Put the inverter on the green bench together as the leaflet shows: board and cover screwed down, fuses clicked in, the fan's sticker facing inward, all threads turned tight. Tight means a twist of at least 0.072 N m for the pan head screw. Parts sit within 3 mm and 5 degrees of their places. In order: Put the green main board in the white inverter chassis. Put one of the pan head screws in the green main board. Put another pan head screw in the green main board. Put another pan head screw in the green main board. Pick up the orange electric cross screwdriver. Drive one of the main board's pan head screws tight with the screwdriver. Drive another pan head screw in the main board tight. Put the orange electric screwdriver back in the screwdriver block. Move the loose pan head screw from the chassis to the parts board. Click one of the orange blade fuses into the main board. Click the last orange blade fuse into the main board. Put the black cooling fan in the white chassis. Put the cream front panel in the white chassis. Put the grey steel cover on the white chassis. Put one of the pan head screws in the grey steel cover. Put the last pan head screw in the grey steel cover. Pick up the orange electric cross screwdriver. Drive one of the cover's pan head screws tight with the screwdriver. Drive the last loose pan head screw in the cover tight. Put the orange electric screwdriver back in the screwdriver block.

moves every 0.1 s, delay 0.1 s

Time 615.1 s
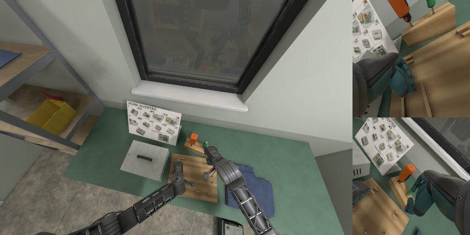C558 R546676291500600501483500599011t518529606i518565608m506544574r490540566e595640188 L507734281500600500506500400000t517464607i519443608m506457575r490460566e436649212 E511559

Lt500501499i500501499
L500501500t500498498i500503498m500500498r500500498
Lt501495498i501503498m500500497r500500497
Lm500500497r500500497
Lm500500497r500500497
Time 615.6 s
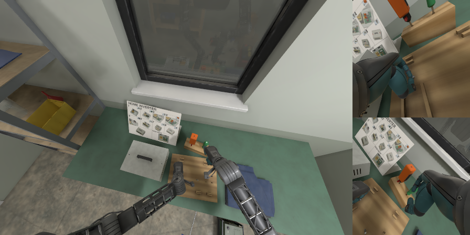C558 R546676291500600501483500599011t518529606i518565608m506544574r490540566e595640188 L506734281500600500506500400000t518463605i519448607m506457573r490460565e436649212 E511559

Lm500500497r500500497
Li500503499m500500497r500500497
L500498500m500500497r500500497
L500494500m500500497
L500491500
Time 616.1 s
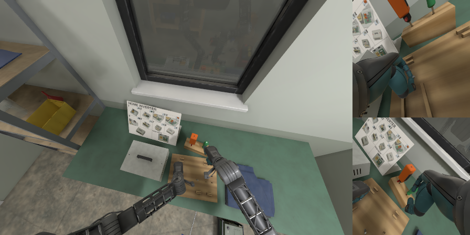C558 R546676291500600501483500599011t518529606i518565608m506544574r490540566e595640188 L507733281500600500506500400000t518462605i519448607m506457568r490460560e436649212 E511559

L500488500t500497499i501503498m500499498r500499499
L500487500
L500487500i500503499r500499499
L500491500r500499499
L500496500r500499500
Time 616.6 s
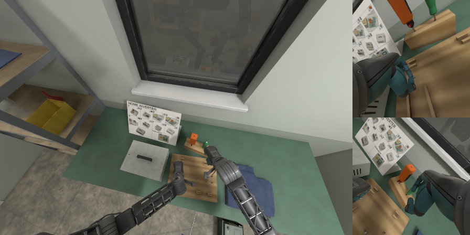C558 R546676291500600501483500599011t518529606i518565608m506544574r490540566e595640188 L507727281500600500506500400000t518462606i520448607m506456565r490459558e435649210 E511559

hold
hold
hold
R497499502499503502500 L501495502502499497500
R495498503498507504500 L503488505505498493500
R491497505497511506500 L503482508507496490500
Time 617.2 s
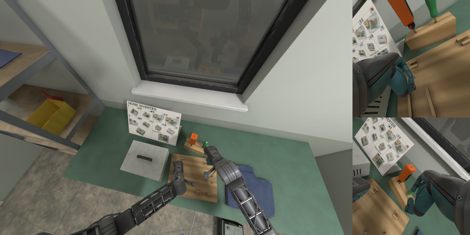C558 R545676291499600500485500599011t518529606i518565608m506544574r490540566e594640189 L507726281501600501506501400000t518462606i519449608m506456565r490458558e434649210 E511559

R490496506496513507500 L505479510509495487500e486499501
R489495507496514507500 L506478511510495486500e483499506
R488495507496514507500 L506477512510495486500e486499503
R489495507496514508500 L506478511510495486500e492499497
R490496507495514508500 L507478510510495486500e495499495
